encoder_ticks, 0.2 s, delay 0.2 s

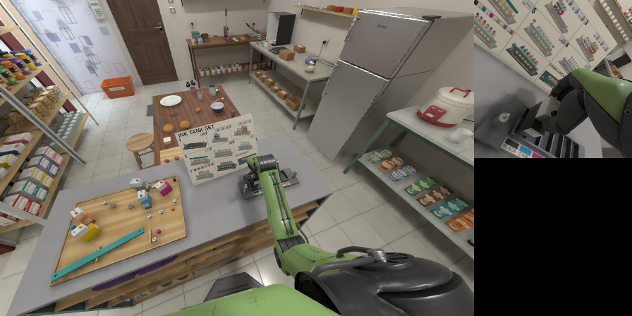R joints 15 4 99 -75 -9, 567 -202 123, 3 -17 -99, 99 11 2, 36, tips 15 22 124, 24 72 125, 6 72 125, -10 43 56. Torso joints 866. Base. Camera 127 -18 759, 65 -14 -75, -21 -98 0
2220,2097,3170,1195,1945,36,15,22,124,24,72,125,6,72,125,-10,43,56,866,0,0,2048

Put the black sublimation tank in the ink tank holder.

2215,2096,3163,1207,1947,21,17,44,118,23,61,123,6,62,122,-10,43,56,866,0,0,2048
